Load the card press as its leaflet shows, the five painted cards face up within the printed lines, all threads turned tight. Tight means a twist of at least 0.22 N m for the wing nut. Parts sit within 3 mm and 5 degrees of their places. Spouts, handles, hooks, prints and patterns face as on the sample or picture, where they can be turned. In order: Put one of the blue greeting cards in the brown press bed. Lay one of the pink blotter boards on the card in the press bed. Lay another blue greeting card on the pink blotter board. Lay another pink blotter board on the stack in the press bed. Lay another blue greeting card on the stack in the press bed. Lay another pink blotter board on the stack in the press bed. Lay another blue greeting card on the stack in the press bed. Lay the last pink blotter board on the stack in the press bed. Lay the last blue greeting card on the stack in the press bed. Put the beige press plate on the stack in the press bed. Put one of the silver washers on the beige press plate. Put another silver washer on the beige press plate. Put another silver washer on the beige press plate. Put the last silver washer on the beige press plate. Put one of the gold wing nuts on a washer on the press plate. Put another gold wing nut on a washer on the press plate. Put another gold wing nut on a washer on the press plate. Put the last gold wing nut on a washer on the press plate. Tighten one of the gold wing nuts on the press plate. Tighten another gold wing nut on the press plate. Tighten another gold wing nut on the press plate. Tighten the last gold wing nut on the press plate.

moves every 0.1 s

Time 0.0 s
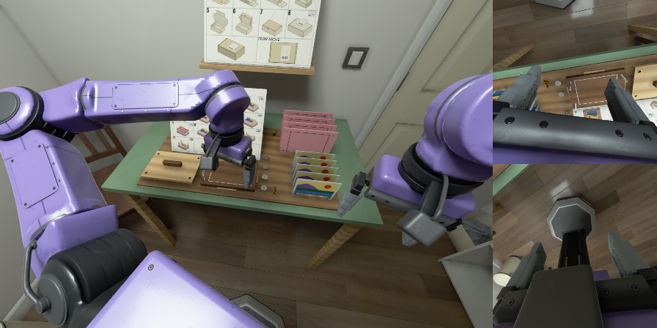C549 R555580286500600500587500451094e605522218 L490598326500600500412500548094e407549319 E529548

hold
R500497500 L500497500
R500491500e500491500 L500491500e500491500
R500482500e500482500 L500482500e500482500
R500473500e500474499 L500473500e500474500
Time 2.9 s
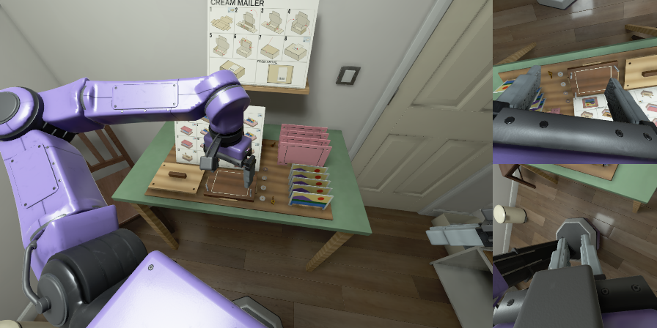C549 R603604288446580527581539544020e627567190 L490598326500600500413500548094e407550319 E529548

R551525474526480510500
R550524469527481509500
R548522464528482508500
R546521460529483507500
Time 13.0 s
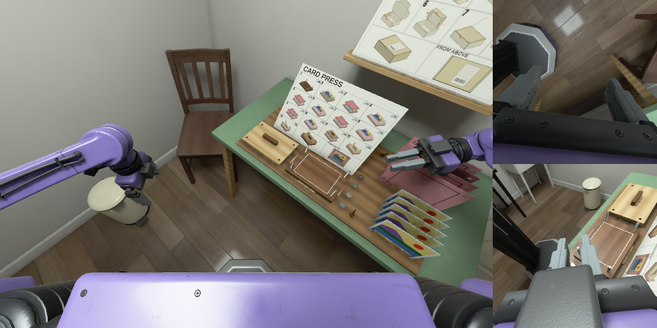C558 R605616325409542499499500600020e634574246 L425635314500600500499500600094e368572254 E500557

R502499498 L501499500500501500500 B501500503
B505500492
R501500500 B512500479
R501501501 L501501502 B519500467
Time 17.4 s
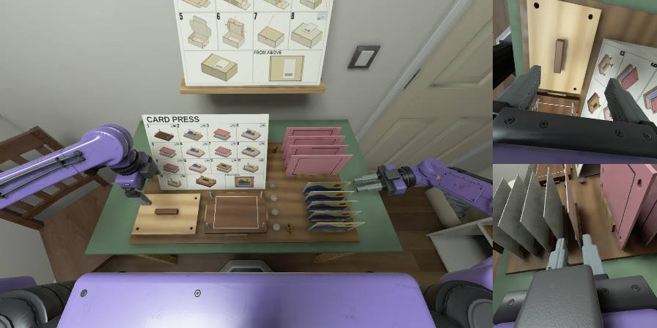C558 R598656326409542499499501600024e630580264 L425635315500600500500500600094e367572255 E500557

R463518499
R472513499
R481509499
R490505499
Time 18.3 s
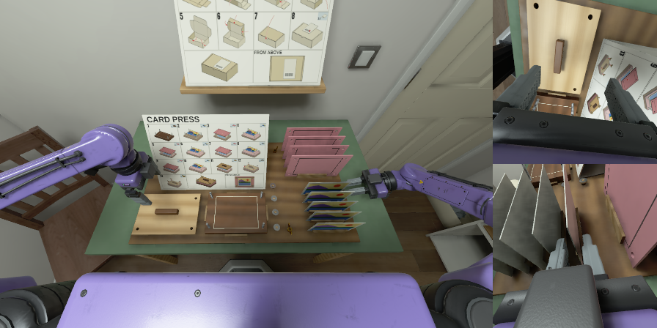C558 R588660325409542499499500600013e629581264 L425635315500600500500500600094e368572254 E500557

hold
R500500498
hold
R500495498
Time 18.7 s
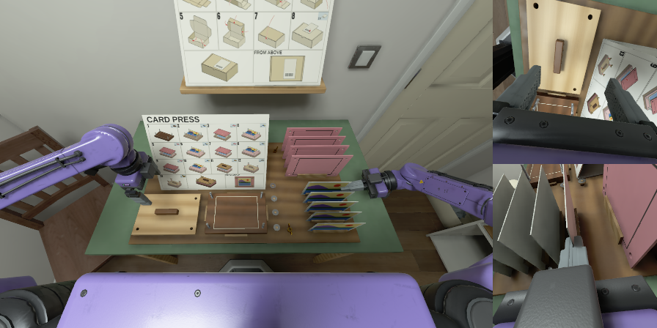C558 R588660326409542500500500600000e629580264 L425635315500600500500500600094e368572254 E500557

R500489498
R500478498
R499468498
R498460498499501500500
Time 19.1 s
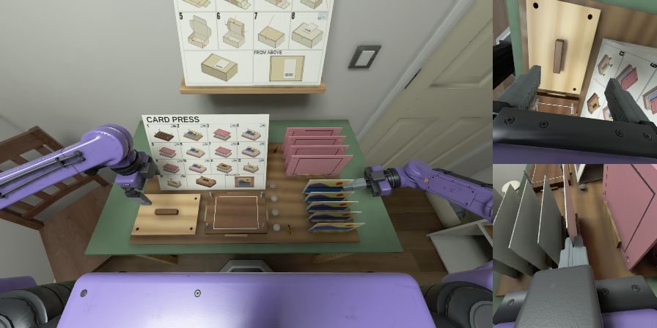C558 R588655325410543500499500600000e631578260 L425635314500600500500500600094e368572254 E500557

R495456498498503499500
R487454499495508498500
R478455499491514497500
R467457497486519495500
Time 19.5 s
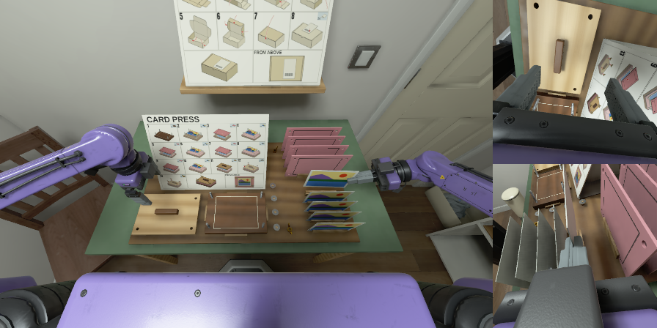C558 R585640325411545504507505600000e634576249 L425635315500600500500500600094e368572254 E500557

R460460494483522493500
R453467491479522492500
R449474489477521491500
R446484486474519490500
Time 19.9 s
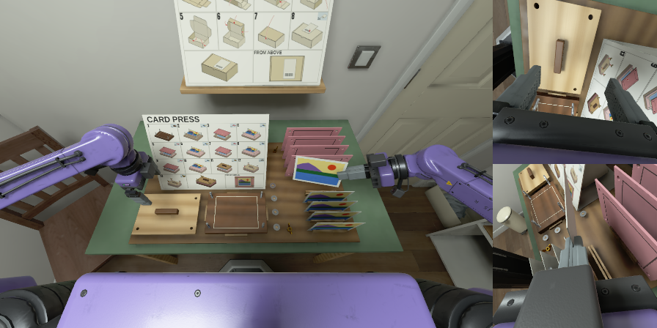C558 R570629323418555515533524591000e634577236 L425635315500600500500500600094e368572255 E500557

R444491485472518490500
R443500483471516490500
R441505481470515491500
R440511481469513492500
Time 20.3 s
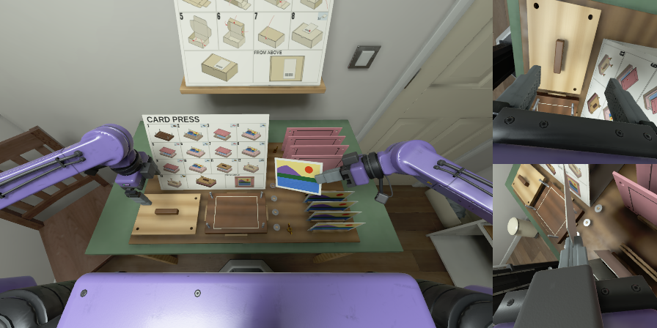C558 R551627317428569509553546572000e634575242 L425635315500600500500500600094e368572254 E500557

R438514481468511493500e490494562 Le500499500
R438518482467509494500e482495570
R436520483466508496500e475498574
R436521485466507498500e468503573
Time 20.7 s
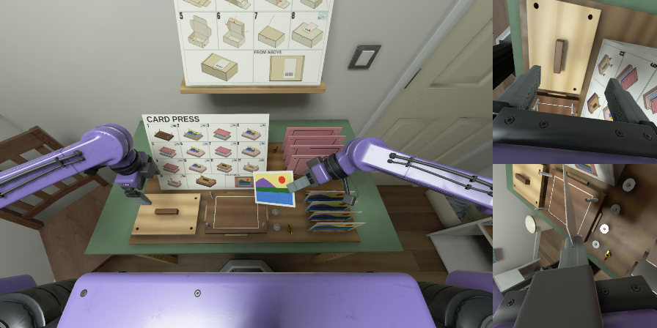C558 R531632311433574490563563544000e630572264 L425635315500600500500500600094e368572254 E500557

R435521486466505501500
R436520489467504504500
R440520492469503506500
R451521495475502507500
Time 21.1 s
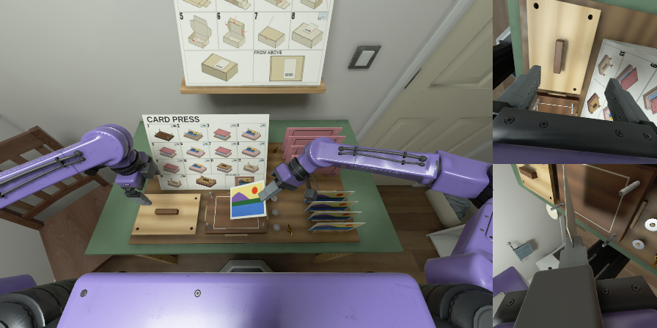C558 R509640307431564466563576514000e616576286 L425635315500600500500500600094e368572254 E500557

R464521497481501506500
R480519499489501504500
R491515500
R498509501
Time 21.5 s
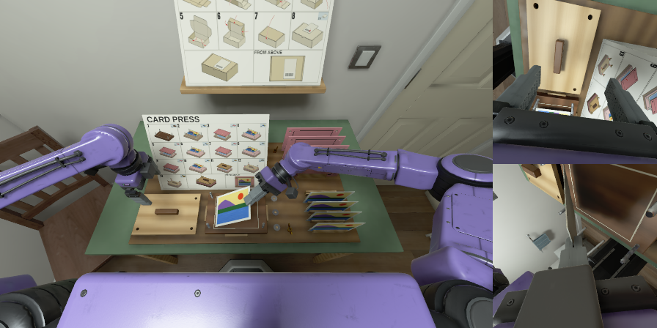C558 R500646306428554457560580501000e608583293 L425635315500600500500500600094e368572254 E500557

R500505500500500501500
hold
hold
hold
R500501501
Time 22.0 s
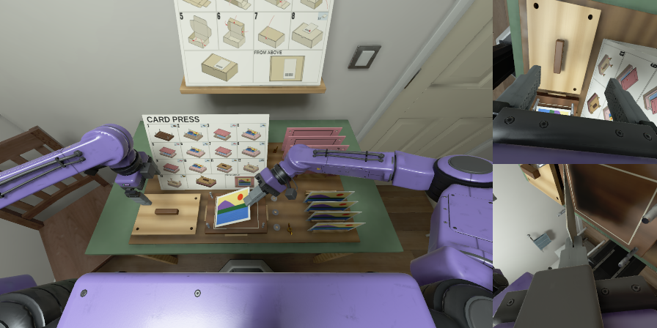C558 R500647306427553457559581501000e608584294 L425635315500600500500500600094e368572254 E500557

R500502501e500504499
R499504501e500505499
R499505501
R500505500
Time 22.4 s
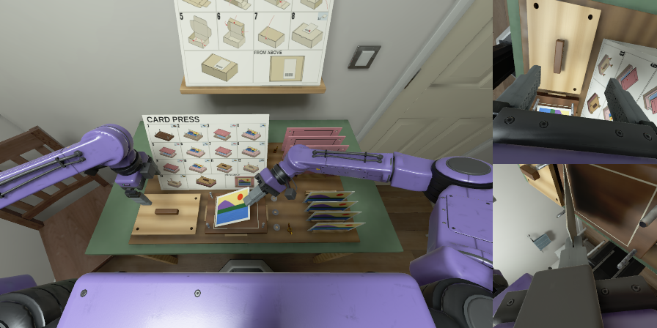C558 R500648307427553457559581501000e607586294 L425635315500600500500500600094e368572254 E500557

R500504500
hold
R500501500500501500514
hold
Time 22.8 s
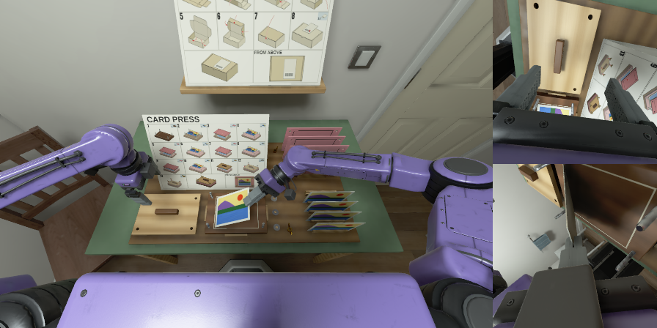C558 R500649307427553457559581501011e607586294 L425635315500600500500500600094e368572254 E500557

hold
hold
R501501500
R505507500
R510515500
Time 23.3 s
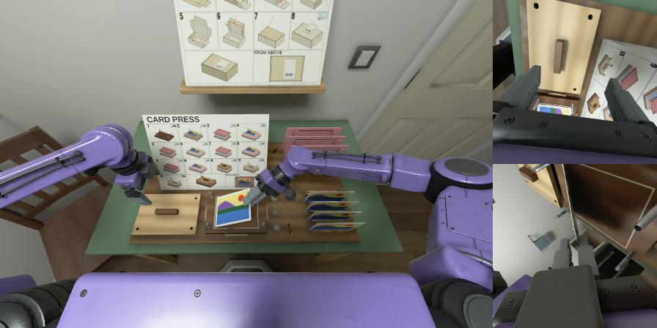C558 R500650307427553458559581500014e607586293 L425635315500600500500500600094e368572254 E500557

R514524500
R516529500
R514531500
R514529500
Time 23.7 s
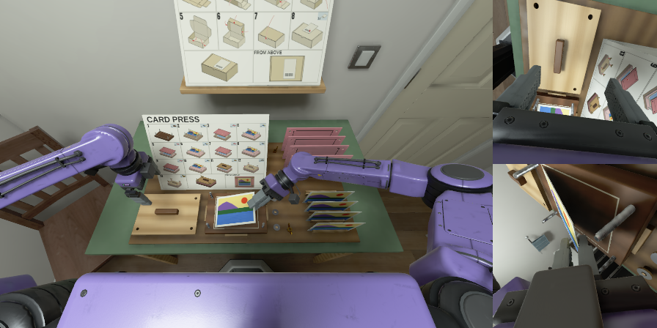C558 R505659307427553457559581500014e608590292 L425635315500600500500500600094e368572254 E500557

R519521500e505510492
R526512500e512504487
R532497500e518495484
R534483500500498500510e520488484
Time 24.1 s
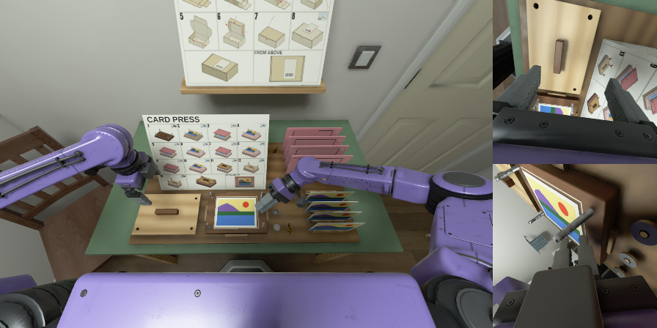C558 R512664307427553457559581500014e611592288 L425636315500600500500500600094e368572254 E500557

R535466503502490500500
R535455507504480501500
R535450511506473500500
R536451513508469499500
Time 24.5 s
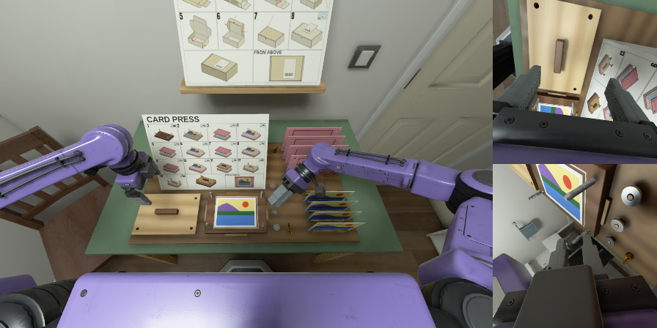C558 R524651309434555448557581513024e615584286 L425635315500600500500500600094e368572255 E500557

R538456516510467498500
R540460519512466497500e490477513
R541466522514466496500
R541471526516466495500
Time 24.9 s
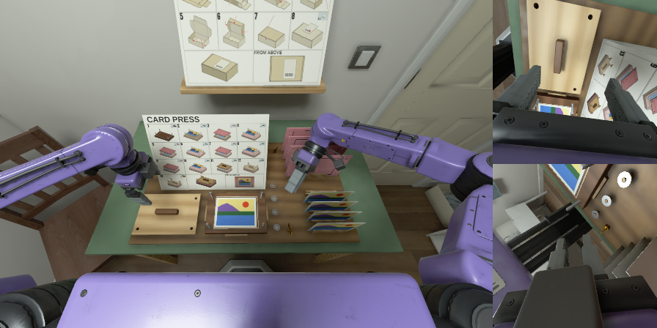C558 R537638315458564436549576543024e613576290 L425636315500600500500500600094e368572254 E500557

R540477530518467495500
R540482533521468495500
R539488535524469496500
R538492537526471496500e502493498
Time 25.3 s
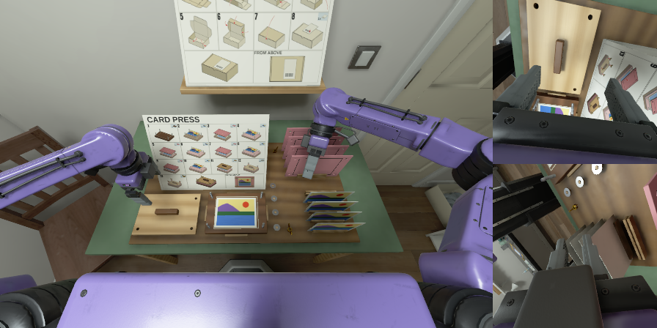C558 R550631325484580442531560574024e610569293 L425636315500600500500500600094e368572254 E500557

R537496539529474496500e509500492
R534499540532478497500 Le499502500
R531502540533482499500
R528504538533486500500
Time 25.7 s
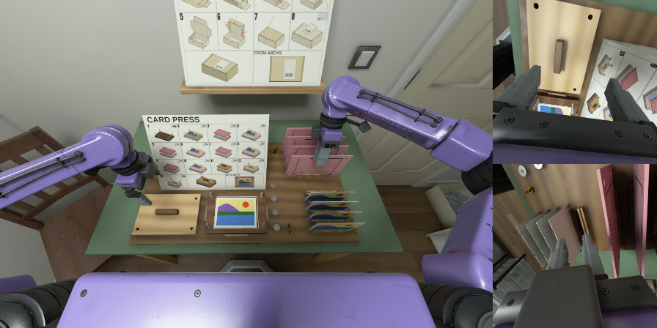C558 R562630338499595470509530595024e614571289 L425635315500600500500500600094e368572254 E500557

R522509532529490500500
R516515525523493500500
R509523515515496500500
R504527508
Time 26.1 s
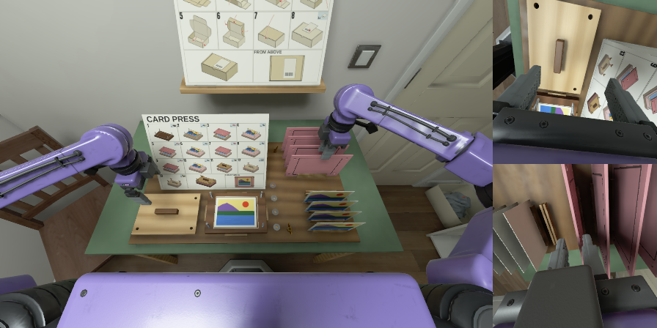C558 R568635347500600497500503600024e620574283 L425635315500600500500500600094e368572255 E500557

R501525503
R500519501
R499511500
hold
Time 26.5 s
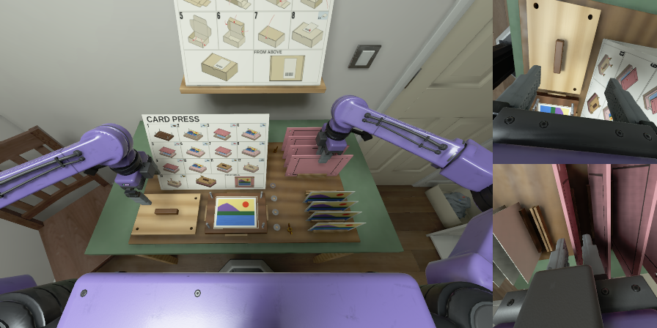C558 R568642347500600500499500600024e620576282 L425635315500600500500500600094e368572254 E500557

hold
hold
R500500500500500500476
hold
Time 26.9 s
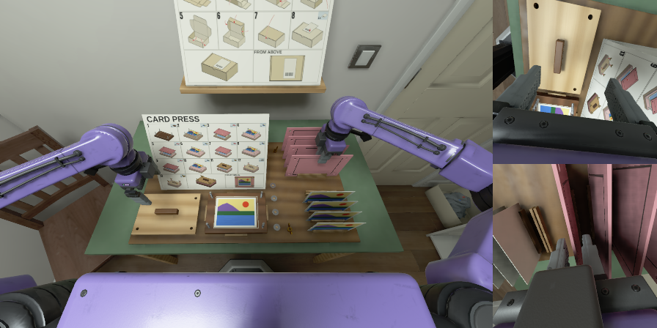C558 R568642347500600500499500600010e620576282 L425635315500600500500500600094e368572254 E500557

hold
hold
R501499500
R501495500
R500488500
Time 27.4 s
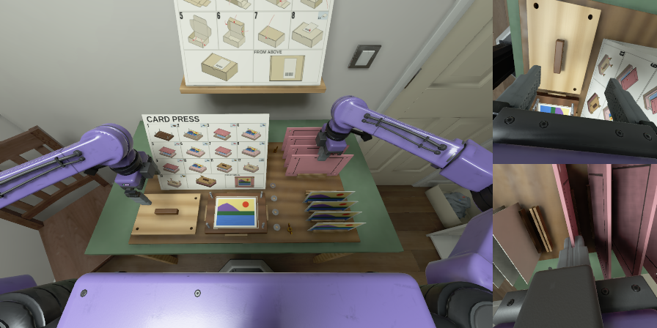C558 R568641347500600500499500600003e620576282 L425635315500600500500500600094e368572254 E500557

R499477500500500501500
R497468499500500502500
R492465496499502508500
R484467492497503516500
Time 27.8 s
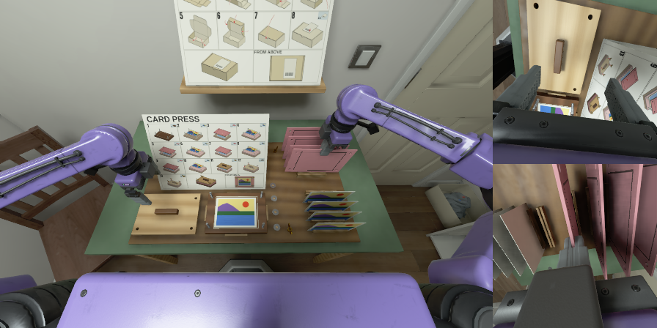C558 R567631347495600500500500600003e621573281 L425635315500600500500500600094e368572254 E500557

R475472487495506526500e511502484 Le500499500
R468477483494508534500
R464480478493510539500
R463482474492511541500
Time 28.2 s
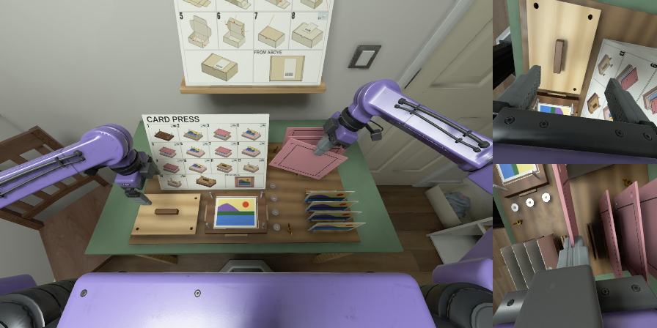C558 R556624341459591495508509599003e625574275 L425635315500600500500500600094e368572254 E500557

R464483470491513541500
R465485467490514541500
R467486465490514540500
R468489463489515539500
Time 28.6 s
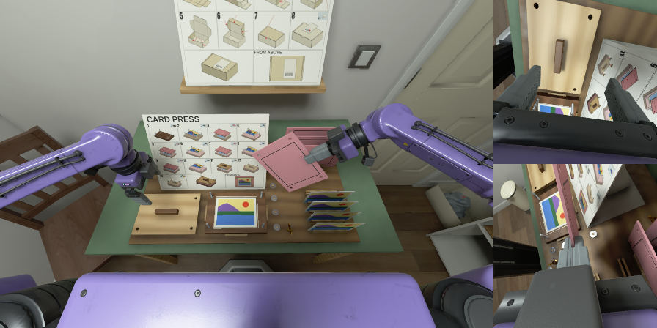C558 R545619330422562496515525596003e630576262 L425635315500600500500500600094e368572254 E500557

R469491462488515538500
R471494461487516537500
R472497461487517535500
R473501461486518533500
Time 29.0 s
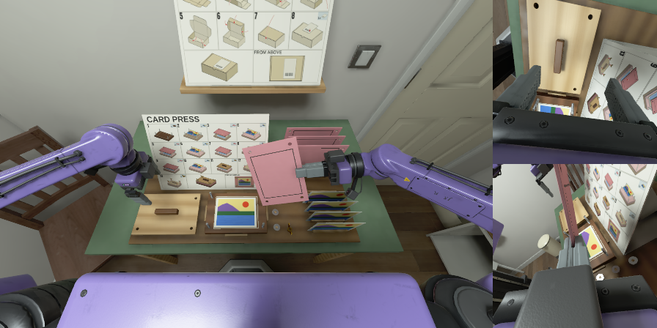C558 R535617317403525506517545588003e633577250 L425635315500600500500500600094e368572254 E500557

R474505463485518531500
R475509465484518529500
R475512468484518526500
R475514471484519524500
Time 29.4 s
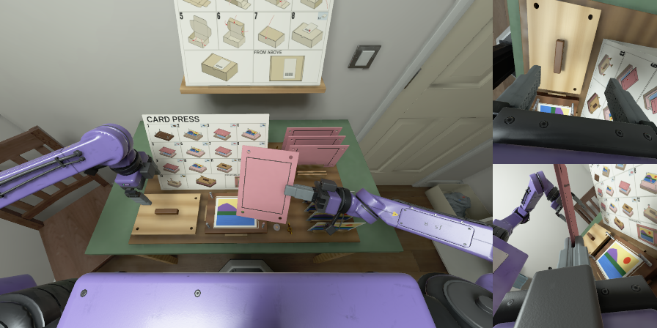C558 R526620305403495524515565574003e634578246 L425635315500600500500500600094e368572254 E500557

R475517474483520522500
R474520477483521520500
R473523481482523519500e488547517
R472526484481525517500
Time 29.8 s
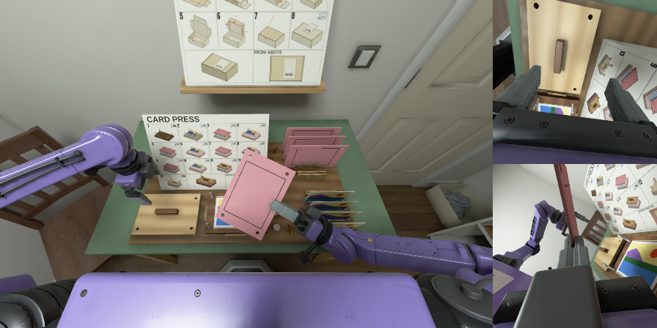C558 R517626298415480549513582556003e632589251 L425635315500600500500500600094e368572254 E500557

R471528487480527516500
R471530489479529515500
R470530492479531514500
R469531494479532513500
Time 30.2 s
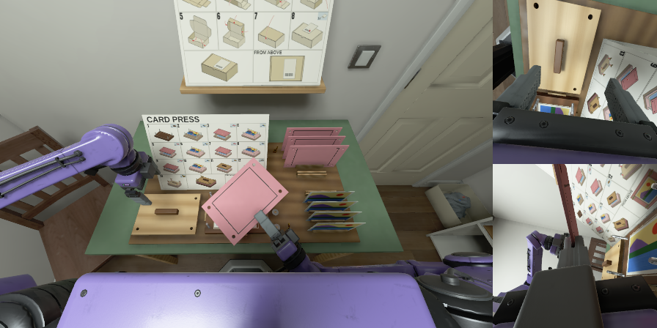C558 R507636294441481578512594531003e620613253 L425635315500600500500500600094e368572254 E500557

R468530496480534512500
R468529497481534512500
R469527499482534511500
R472526499483533510500
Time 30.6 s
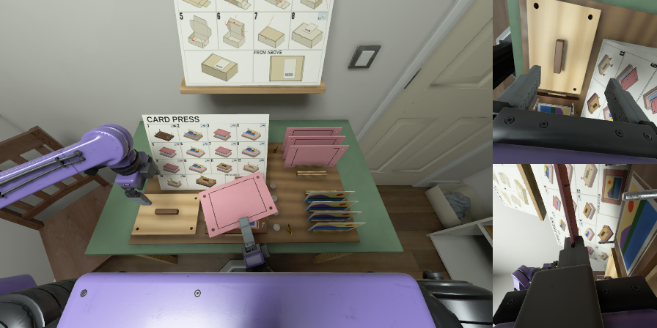C558 R496646293477495597506600507003e596637242 L425635315500600500500500600094e368572254 E500557

R478524500486526507500
R484522499490519505500
R492517500
R497513500498505502500
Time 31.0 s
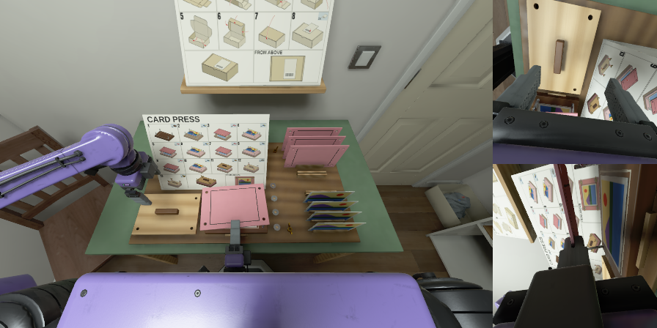C558 R492653293499505600500600495003e576643231 L426635315500600500500500600094e368572255 E500557

hold
R500503500
hold
hold
